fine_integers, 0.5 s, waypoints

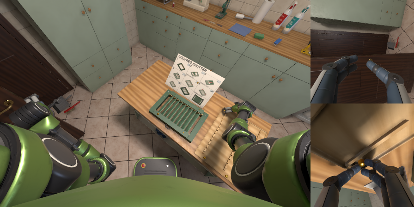R 564 -586 24, 31 31 -90, -35 91 20, 4, tips 0 -12 144, 12 13 147, -12 3 144. L 391 589 423, 64 72 -26, -20 -17 -96, 20, tips 0 19 146, 12 -18 147, -12 -18 147. Base. Camera 99 0 931, 49 1 -87, 2 -100 0
56370,-58629,2410,-4498,27135,3746,367,0,-1249,14401,1151,1318,14659,-1152,337,14444,39115,58855,42273,-17241,6991,-4794,2009,0,1888,14565,1151,-1831,14706,-1152,-1831,14706,0,0,0

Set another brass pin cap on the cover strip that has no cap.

56352,-58133,8235,-4494,27139,3764,0,0,-1118,14408,1151,848,14485,-1152,533,14537,39122,58848,42275,-17238,6992,-4792,1995,0,1880,14569,1151,-1819,14711,-1151,-1819,14711,4,6,2
